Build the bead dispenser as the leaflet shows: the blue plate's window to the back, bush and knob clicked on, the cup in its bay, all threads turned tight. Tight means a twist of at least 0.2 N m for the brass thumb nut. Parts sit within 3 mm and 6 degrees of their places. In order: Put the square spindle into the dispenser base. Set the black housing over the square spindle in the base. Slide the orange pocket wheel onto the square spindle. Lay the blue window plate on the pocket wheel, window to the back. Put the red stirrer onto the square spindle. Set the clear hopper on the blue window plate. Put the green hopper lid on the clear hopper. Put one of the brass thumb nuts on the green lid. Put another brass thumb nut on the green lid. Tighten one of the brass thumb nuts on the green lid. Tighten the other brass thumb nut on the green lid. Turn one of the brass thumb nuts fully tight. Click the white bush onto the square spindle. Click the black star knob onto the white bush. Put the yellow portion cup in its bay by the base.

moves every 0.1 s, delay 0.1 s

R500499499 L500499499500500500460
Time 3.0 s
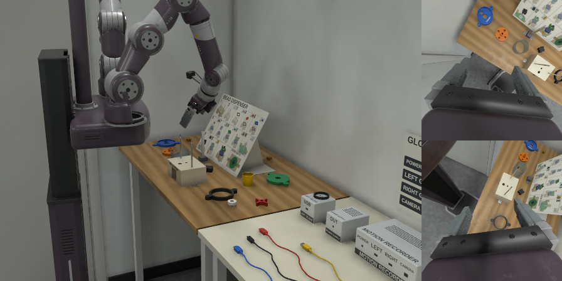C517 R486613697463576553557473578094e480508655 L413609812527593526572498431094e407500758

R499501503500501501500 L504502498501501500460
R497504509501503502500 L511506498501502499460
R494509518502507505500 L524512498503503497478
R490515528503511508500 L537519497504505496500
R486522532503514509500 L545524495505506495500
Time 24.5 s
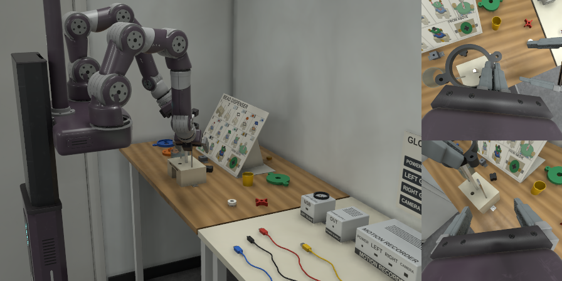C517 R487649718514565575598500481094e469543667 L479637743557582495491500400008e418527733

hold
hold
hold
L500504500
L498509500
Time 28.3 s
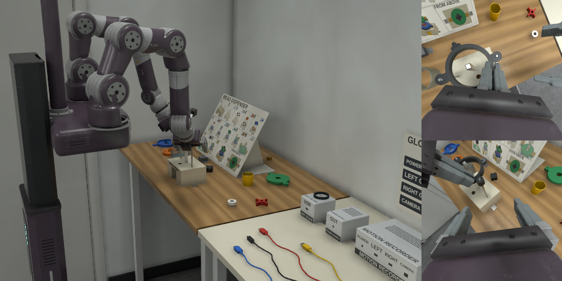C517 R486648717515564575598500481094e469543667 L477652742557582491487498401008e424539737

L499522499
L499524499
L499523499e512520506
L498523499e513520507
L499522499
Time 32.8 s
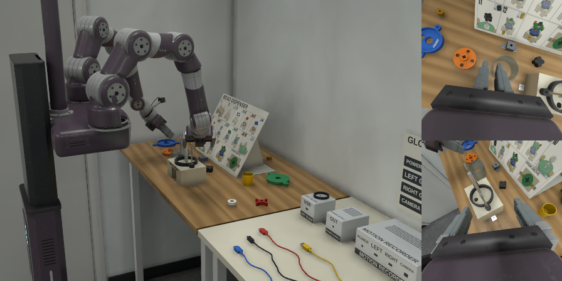C517 R491648730494564577600500507094e475547671 L457665811557574535553499415018e411556766

L486521538502487499500
R500499499500499500500 L488517531502489499500
L491512522502492499500
L494507514502495500500
L496503507501497500500
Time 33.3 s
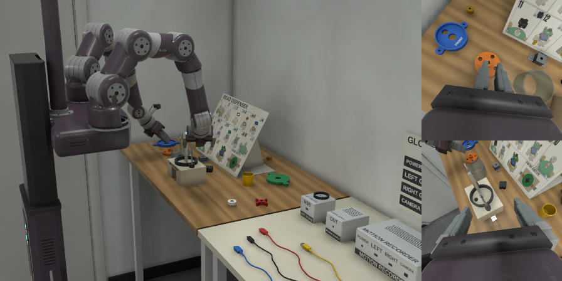C517 R491648730494564576600500508094e475547671 L451675828551572546568499426018e409570773

L498500502
hold
hold
L500499499
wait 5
L500498498
hold
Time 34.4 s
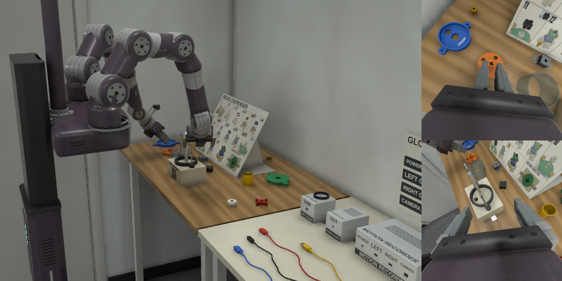C517 R491648730494564576600500508094e475547671 L451676830551572548569500428018e409572773

hold
hold
L503502502500499500527
L508506506
L512512510
L514517511
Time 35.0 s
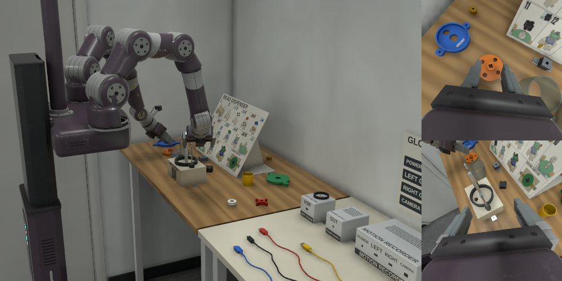C517 R491648730494564576600500508094e475547671 L452677831550572548569500428045e410574774

L510519508
L505516503
R499499498 L501511500
L499507499
hold
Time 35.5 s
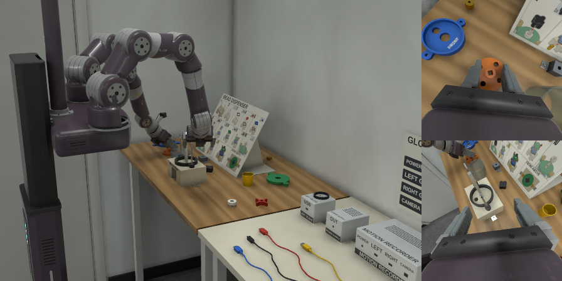C517 R491648730494564576600500508094e475547671 L457687835550572548569500428045e413584776

hold
hold
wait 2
L500499498500500500460
L500499498500500500460
L500499499500500500460
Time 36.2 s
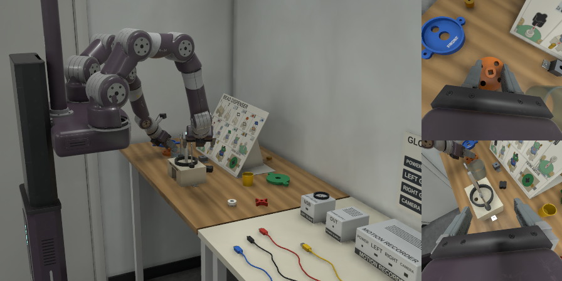C517 R491648730494564576600500508094e475547671 L457687835550572548569500428027e413585775

L499498499501500500490
L499494498501501500490
L500487498500501500490
L502477493500501500500
L504468484500503500500
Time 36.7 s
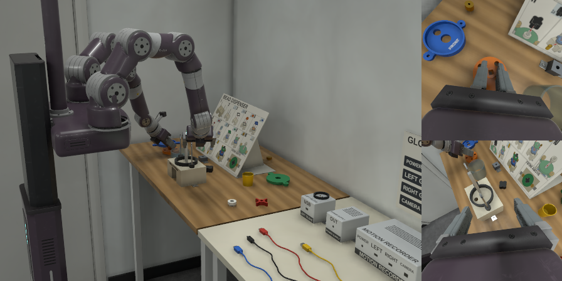C517 R491648730494564576600500508094e476547671 L457684834550572548569500427022e413583775

L507463474500506500500
L510461466500509500500
L512462461500510500500
L513465458499510500500
L514466455499511500500
